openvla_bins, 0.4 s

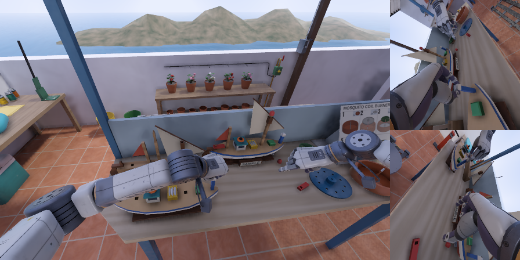R 391 158 614, 2 53 85, -100 -2 4, 60, tips 15 -4 124, 15 98 125, 7 44 74, -10 40 66, -22 39 59. L 69 172 573, -2 53 85, -92 33 -22, 1, tips 12 -34 123, 19 -58 126, 7 -43 64, -9 -41 57, -19 -37 58. Base. Camera 641, 0 -79 -61

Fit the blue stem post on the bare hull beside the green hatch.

128 128 128 128 128 128 160 128 128 128 128 128 128 128 128 128 128 128 128 128 128 128 129 135 133 128 127 127 0 128 128 128 128 128 128 128 128 128 128 128 128 128 128 128 128 128 128
